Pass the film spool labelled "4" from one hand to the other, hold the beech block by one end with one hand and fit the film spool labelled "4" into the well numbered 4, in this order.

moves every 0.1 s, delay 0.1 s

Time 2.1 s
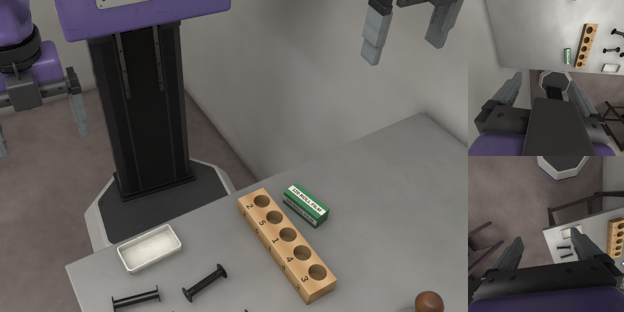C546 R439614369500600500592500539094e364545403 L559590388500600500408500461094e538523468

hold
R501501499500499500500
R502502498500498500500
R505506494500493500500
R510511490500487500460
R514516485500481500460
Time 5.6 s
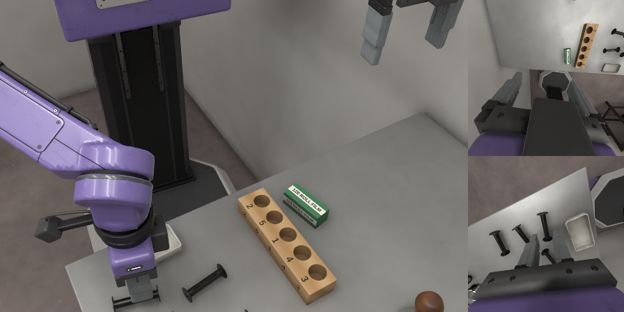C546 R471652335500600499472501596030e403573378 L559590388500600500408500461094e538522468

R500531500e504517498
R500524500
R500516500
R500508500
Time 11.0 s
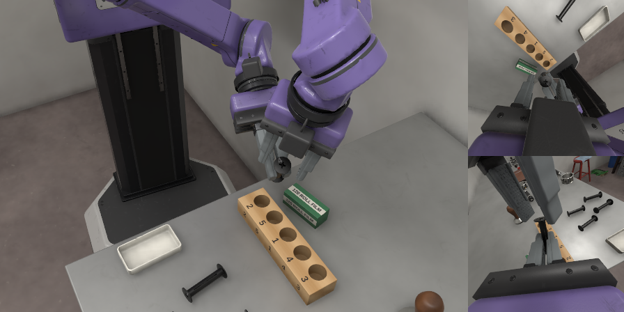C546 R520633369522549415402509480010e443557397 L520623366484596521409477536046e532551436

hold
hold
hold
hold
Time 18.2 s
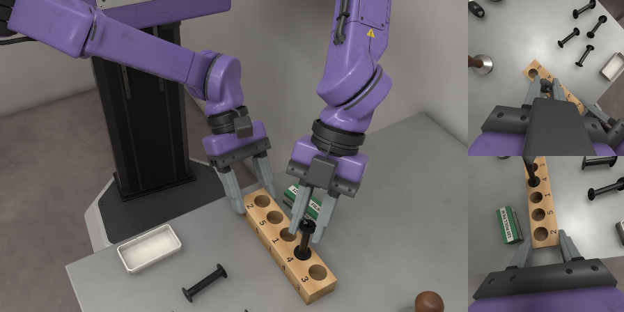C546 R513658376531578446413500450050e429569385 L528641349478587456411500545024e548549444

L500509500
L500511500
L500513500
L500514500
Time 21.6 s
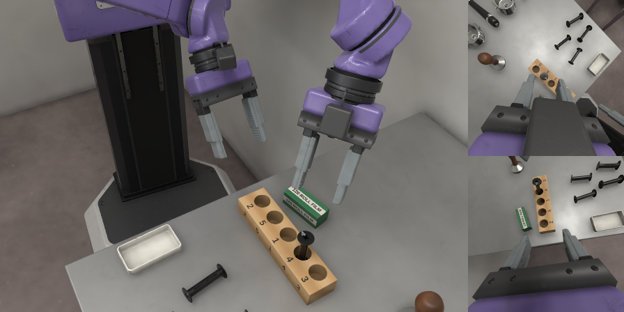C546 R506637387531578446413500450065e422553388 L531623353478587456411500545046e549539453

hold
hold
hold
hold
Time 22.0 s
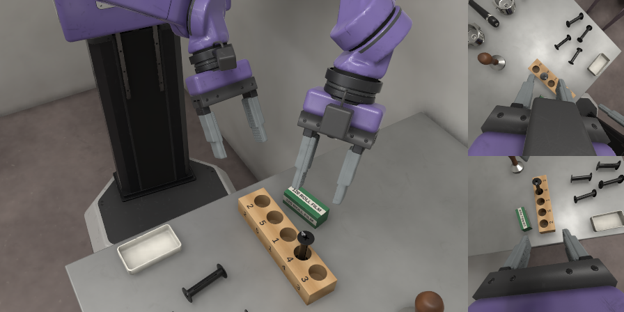C546 R506637387531578446413500450065e422553388 L531623353478587456411500545046e549539453

done
